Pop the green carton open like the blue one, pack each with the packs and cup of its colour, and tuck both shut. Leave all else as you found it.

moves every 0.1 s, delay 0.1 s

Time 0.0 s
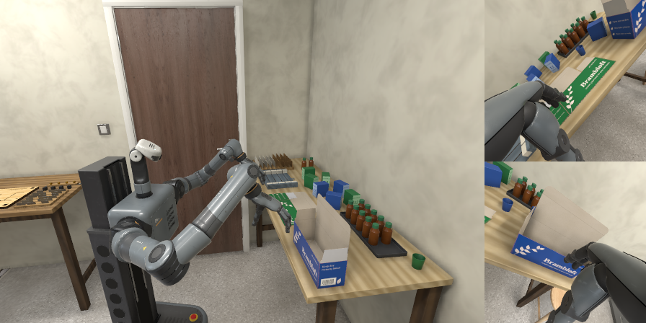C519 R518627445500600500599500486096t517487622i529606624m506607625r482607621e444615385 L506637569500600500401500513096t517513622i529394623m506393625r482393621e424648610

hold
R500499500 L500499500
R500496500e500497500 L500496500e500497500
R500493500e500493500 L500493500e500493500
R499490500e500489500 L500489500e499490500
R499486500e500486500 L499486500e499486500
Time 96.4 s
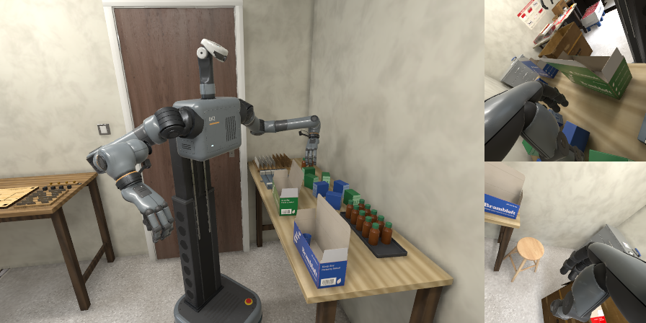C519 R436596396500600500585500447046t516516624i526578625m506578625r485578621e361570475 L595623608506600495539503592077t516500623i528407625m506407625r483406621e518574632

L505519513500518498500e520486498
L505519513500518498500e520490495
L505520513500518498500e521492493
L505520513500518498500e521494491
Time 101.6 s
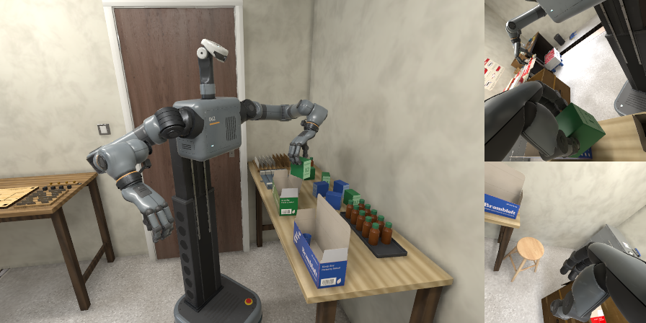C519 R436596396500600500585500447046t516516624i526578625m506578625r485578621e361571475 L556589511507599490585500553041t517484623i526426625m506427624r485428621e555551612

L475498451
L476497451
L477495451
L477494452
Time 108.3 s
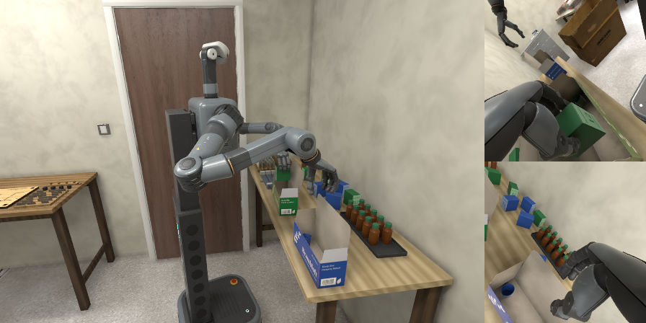C519 R562597453500600500589500545046t516516624i526578625m506578625r485578621e455571430 L549623582512599500497500600041t517483623i526426624m506427624r485428621e471576654

L499499499
hold
hold
hold
L500511502501502501500
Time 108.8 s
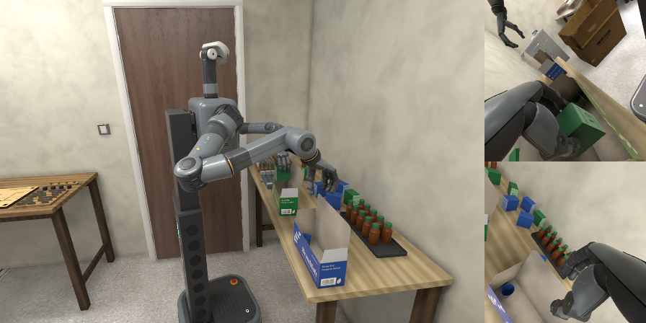C519 R562597453500600500589500545046t516516624i526578625m506578625r485578621e455571430 L548623582512599500497500600041t517483623i526426624m506427624r485428621e471576654

L501522504502504501500
L501529502
L500532501500501500500
L499534500
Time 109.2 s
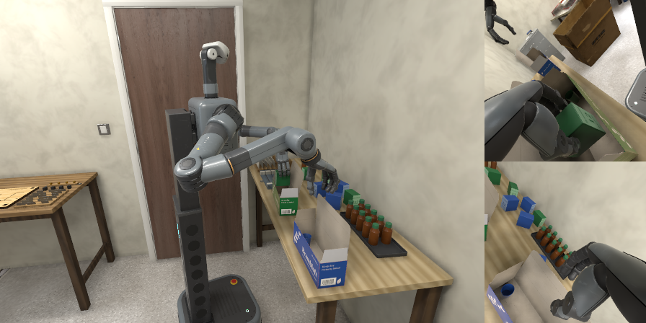C519 R562597453500600500589500545046t516516624i526578625m506578625r485578621e455571430 L549633583511599501501498600041t517483623i526426624m506427624r485428621e471578652

L499533500
L499531500
L500528500
L500522499
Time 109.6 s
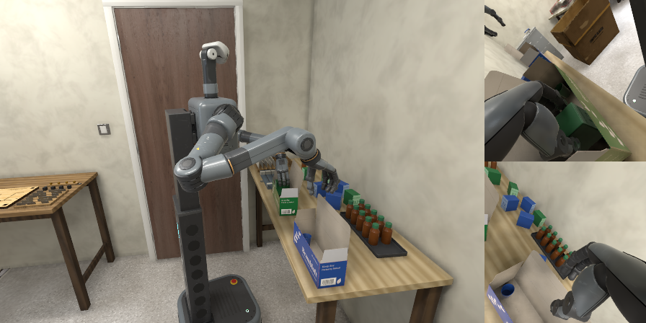C519 R562597453500600500589500545046t516516624i526578625m506578625r485578621e455571430 L549648583511599501501499600041t517483623i526426624m506427624r485428621e471583649

L500514500
L500506500
hold
hold
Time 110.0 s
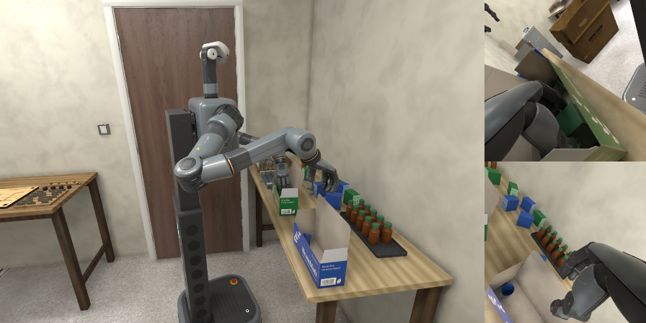C519 R562597453500600500589500545046t516516624i526578625m506578625r485578621e455571430 L549653583511599501501498600041t517483623i526426624m506427624r485428621e471586647

hold
R508503511499498501500t500498500i500502500m500502500r500503500 Lt500488499i500507499m500503500
R518506524499495501500t500492500i501508500m500508500r499508500 L500497500t500496500i500502500m500501500r500501500
R526509535499493501500t500487500i501513500m500513500r499513500 L500490500t500501500i500499500m500499500r500499500
R530511542498493502500t500487500i501513500m500513500r499513500 L501482501t500501500i500499500r500498500
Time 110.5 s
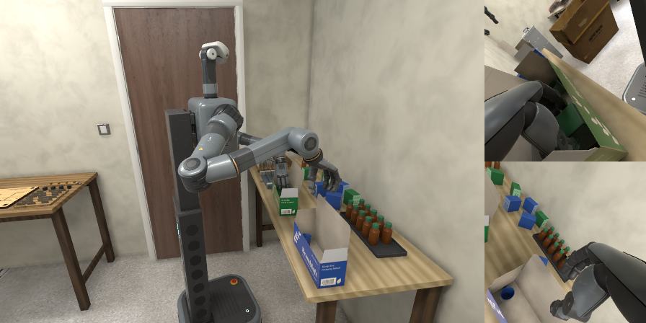C519 R566598457499600499588501548051t516513624i527581625m506581625r484581621e461570428 L548653583511599501501498600042t517484624i526426625m506426624r485428621e471586647

R530512546498493502500 L501473501t500501500i500498500m500498500r500498500
R529512547499493502500 L500465501t500502500i500498500m500497500r500497500
R527514547499493501500 L498459501500498500500t500505500i501494500m500494500r499493500
R526515548499493500500 L497454503499495500500t500509500i501489500m500489500r499486500
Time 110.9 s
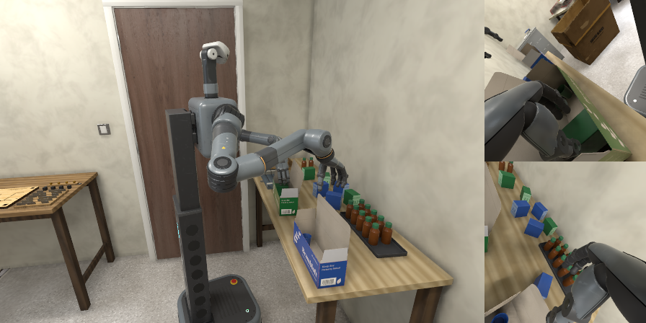C519 R579603476496600496582506557076t516501624i528593625m506593625r483593621e483568423 L549641583511599501501498600046t517486624i526424625m506424624r485425622e471582650

R525516548500493500500 L494452506497491500500m500490500e489482516
R524518549500493500500 L492453510496487500500t500504500
R523519549500493499500 L490460515496484500500i500498500r500498499
R521520549500493498500 L489467519495483500500
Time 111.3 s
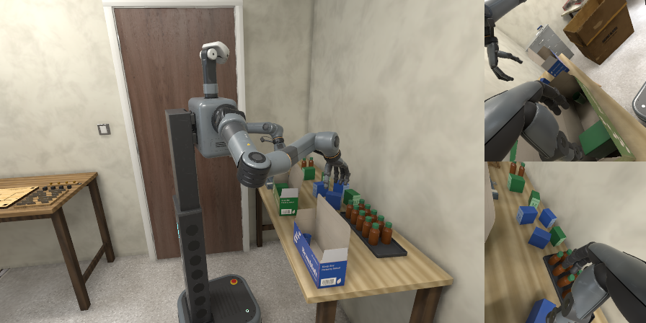C519 R591611496495600494575508565077t516500624i528593625m506593625r483594621e506566426 L547621586512599500488502599065t517494624i527413625m506413625r484412622e466575657

R519522549501493498500 L488473522495482500500
R518523549501493498500 L487477524495482500500
R517525549501492497500 L487481526495482501500
R516526550501492496500 L487485528495483501500
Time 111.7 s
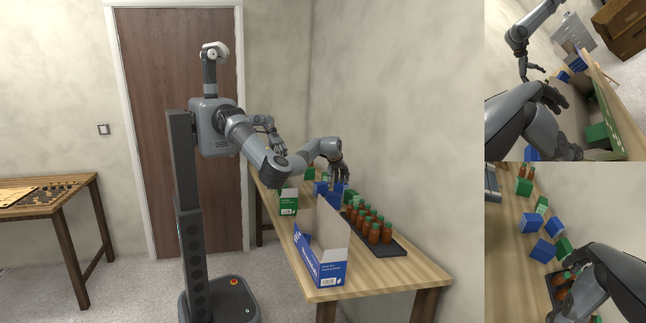C519 R600620516497600493569507572077t516500624i528593625m506593625r483594621e522574438 L542608595513599496462509592066t517495624i527413625m506412624r484411621e451568663

R515527549501492496500 L486488532496483501500
R514527548501492496500 L485489534496482501500
R514528548501492495500 L484491536496482502500
R514527546500492494500 L482494537497483503500
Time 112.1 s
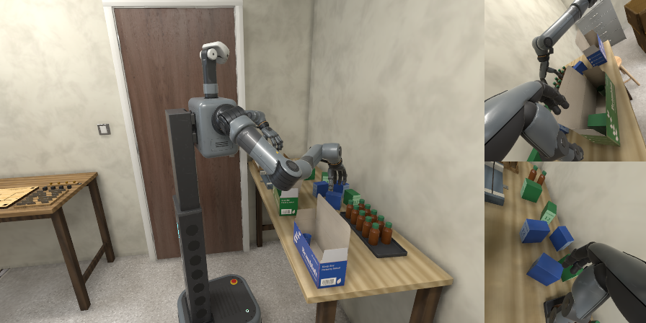C519 R608632536503600493560504580077t516500624i528593625m506593625r483594621e532583455 L536602608514599493439514578066t517495624i527413625m506412624r484411621e434556665

R511523539500492495500 L481495538497483503500e464461493
R509518531501493496500 L480496537497483502500e462486487
R505511518 L477497538498483503500e459512482
L474498541499482503500e462517479
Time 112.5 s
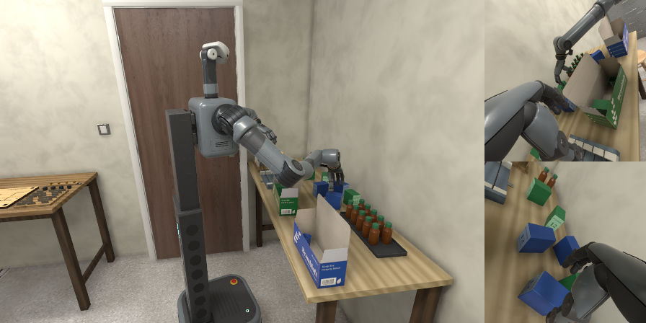C519 R615642553510599493551501586077t516500624i528593625m506594625r483594621e538587469 L528599625513599491421516559066t517495624i527413625m506412624r484411621e417543662

L471499542499482504500
L469500541500482504500
L467500541500482504500
L465501540500482505500
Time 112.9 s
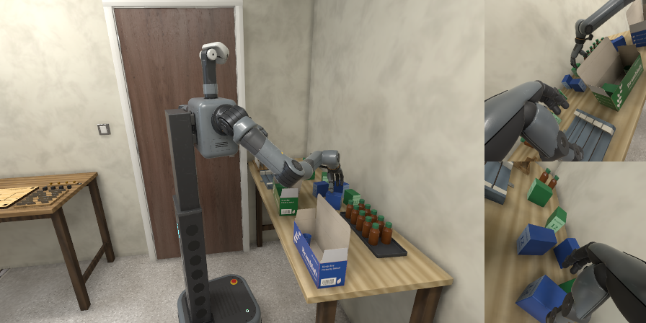C519 R615643554511599494550500586077t516500624i528593625m506593625r483594621e538588471 L516598643510599492407513535066t517495624i527413625m506412624r484411621e400551653

L463502537501482505500
L461501535502482504500
L459500532502482504500e478516467
L457500530502482505500e484529464
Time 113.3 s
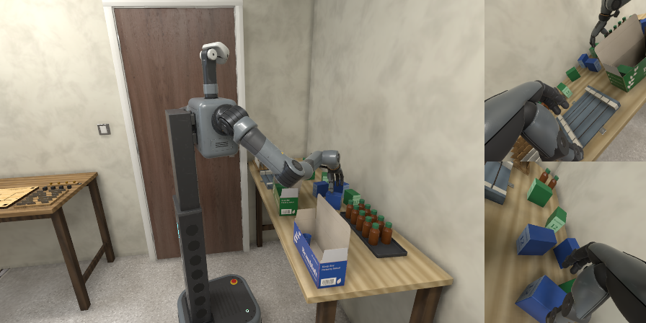C519 R615643554511599494550500586077t516500624i528593625m506593625r483594621e538588471 L500598659507600494401507509066t517495624i527413625m506412624r484411621e388555640

L457500527502483505500e487532463
L457499524502483504500e490527464
L463499519502485503500e495522470
R500500500 L471499514502488503500e499520477
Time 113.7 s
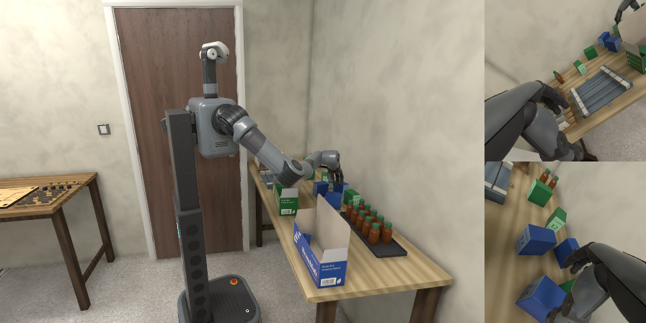C519 R615643554511599494550500586077t516500624i528593625m506593625r483594621e538588471 L482598672502600498401502483066t517495624i527413625m506412624r484411621e381567625

L484500507501493502500e502514487
L495500502
hold
hold
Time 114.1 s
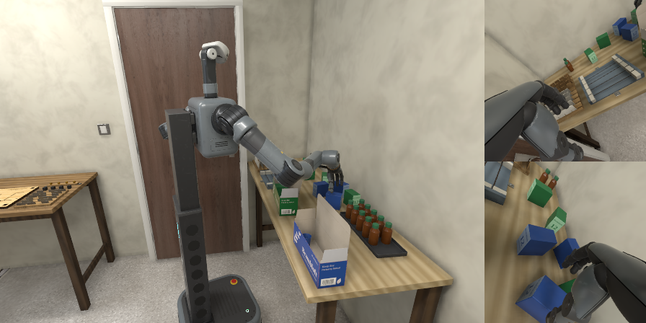C519 R615643554511599494550500586077t516500624i528593625m506593625r483594621e538587471 L473597676500600500404500472066t517495624i527413625m506412624r484411621e381572618

hold
hold
R500508497500501500500t501504500i500497500m500495500r500496500
R500516494500502500500t501510500i499491500m500490500r501490500
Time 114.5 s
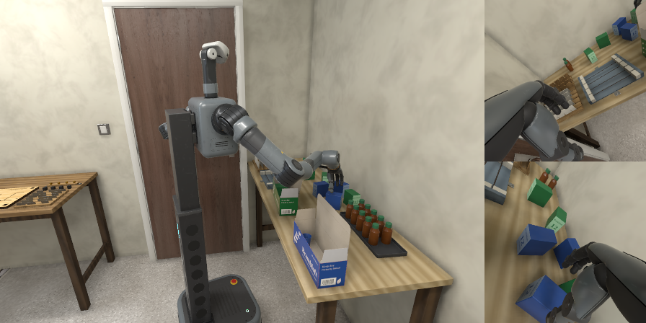C519 R615643554511599494550500586077t516500624i528593625m506593625r483594621e538588471 L474597676500600500404500472066t517495624i527413625m506412624r484411621e381572618

R500518495t500511500i499490500m500488500r501489500
R501517497500501500500t500511500i499490500m500488500r501489500 L500500500
R500517499t500510500i499490500m500488500r501489500
R499515500t500509500i499489500m500488500r501488500
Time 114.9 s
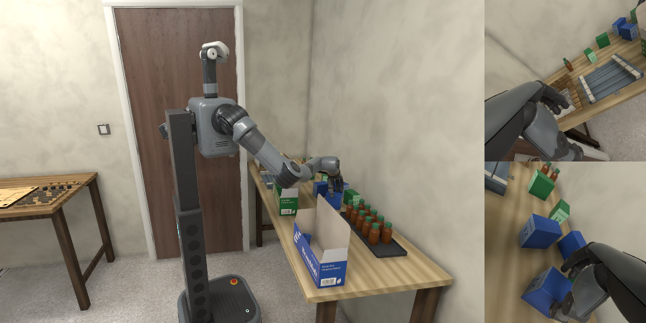C519 R615651552510599494552500585051t517513624i527581625m506579625r484580621e537589472 L474597676500600500404500472066t517495624i527413625m506412624r484411621e381572618

R500509500t500500499i499488500m500494500r501489499
Rt500501499i500499499m500499499r500496500
Rt501509499i500499499m500500499
Rt501517498i500498499m500499499
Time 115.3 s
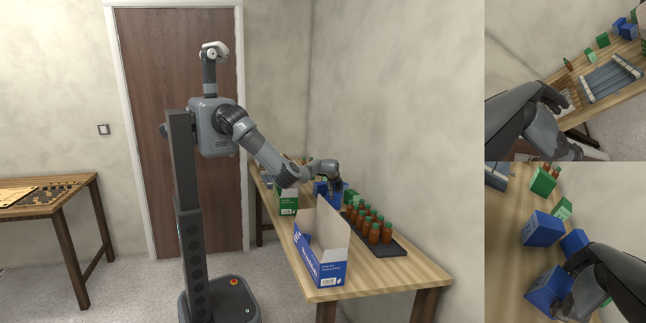C519 R615654553511599494552499585043t517514623i526574625m506573625r485571621e536590473 L473598676500600500404500472066t517495624i527413625m506412624r484411621e381572618

Ri500495499m500497499r500498499
Rt501517498i499492499m500494499r500497499
R500500500m500493499
R500492500r500498499
R500480498
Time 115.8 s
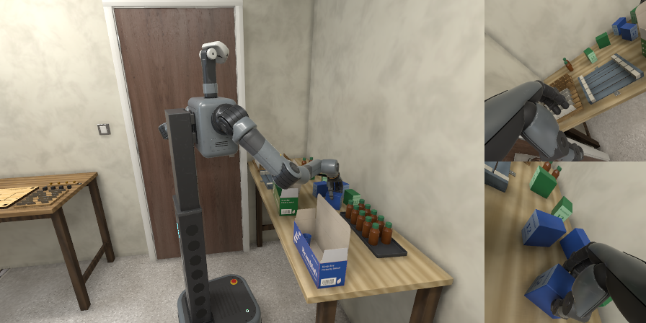C519 R615654553510599494552500585040t517517623i526574625m506573625r485573621e536591473 L473597676500600500404500472066t517495624i527413625m506412624r484411621e381572618

R500462495500499500500
R497450491500498501500
R494447483500496501500
R490450476500494502500
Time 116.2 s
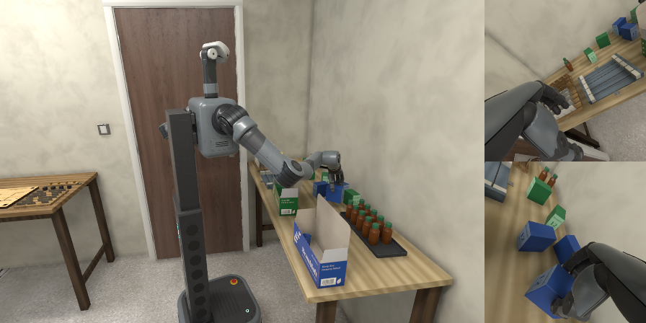C519 R614639551510599494551500586040t517517624i526574625m506573625r485573621e538586467 L474598676500600500404500472066t517495624i527413625m506412624r484411621e381572618

R487454470501493503500
R484458465501492504500
R480462462500491504500
R477464461500491504500
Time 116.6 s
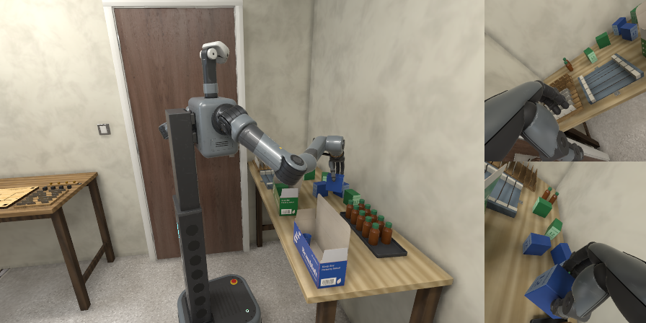C519 R609620539507600496542501591040t517517624i526574625m506573625r485573621e536577453 L474598676500600500404500472066t517495624i527413625m506412624r484411621e381572618

R475467460501491503500
R474470459501491503500
R472472459501491503500
R471474458501490503500
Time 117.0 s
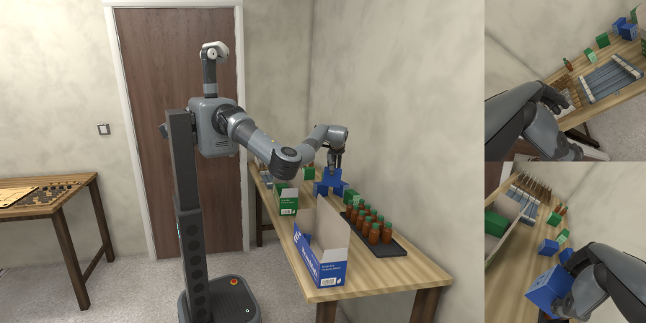C519 R597605522504600498530501596040t517517624i526574625m506573625r485573621e527565437 L474598676500600500404500472066t517495624i527413625m506412624r484411621e381572618

R470476457501490503500e467482475
R469478457501491503500e465492480
R468481456501491502500
R468484455500490502500
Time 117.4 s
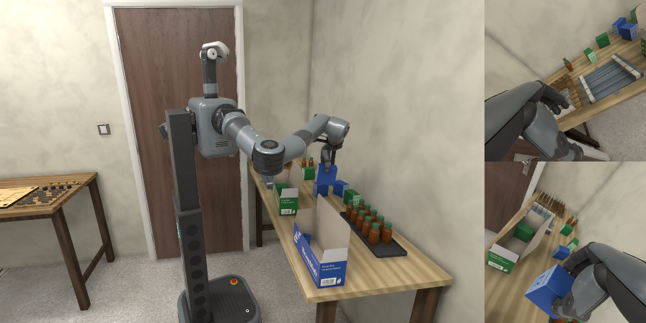C519 R584595504501600500516499599040t517517624i526574625m506573625r485573621e513558426 L474598676500600500404500472066t517495624i527413625m506412624r484411621e381572618

R469488453500490501500
R470492452501491501500
R472497451501492501500
R474502450500492500500
